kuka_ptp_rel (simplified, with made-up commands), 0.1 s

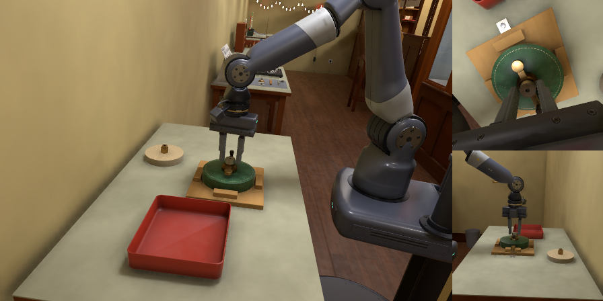R joints -22 30 91 0 59 109, 459 162 83, 0 0 -100, 100 5 0, 33. Torso joints 481. Base. Camera 277 889 440, 24 -88 -41, -95 -29 8

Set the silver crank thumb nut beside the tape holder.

PTP_REL {A1 0.07, A2 -0.08, A3 0.17, A4 0.15, A5 -0.28, A6 -0.33}
GRIP(0.0)
